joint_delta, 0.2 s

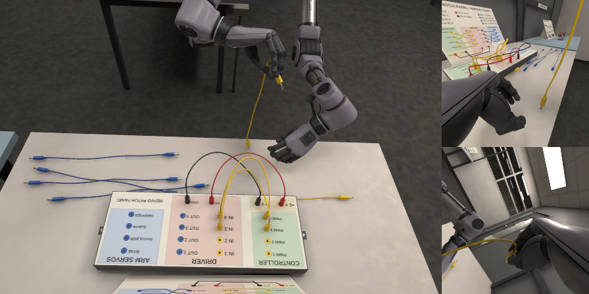R joints 69 -10 73 57 -88 -66, 692 27 388, 50 52 -69, -16 84 52, 0, tips 15 37 125, 21 57 127, 5 48 122, -11 48 122, -28 49 109. L joints 53 -1 56 45 -90 -14, 664 91 73, -34 -47 -82, -82 57 1, 33, tips 15 -23 124, 23 -70 125, 5 -72 126, -13 -71 122, -33 -71 109. Torso joints 354. Base. Camera 1268 -113 839, -61 3 -79, -1 100 4

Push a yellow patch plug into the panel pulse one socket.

R500500500500500500499t505522492i498475489m500500500r500500500l500500500 L506479497446495430497t500497500i500502500m500502499r500501500l500500500 B500500500
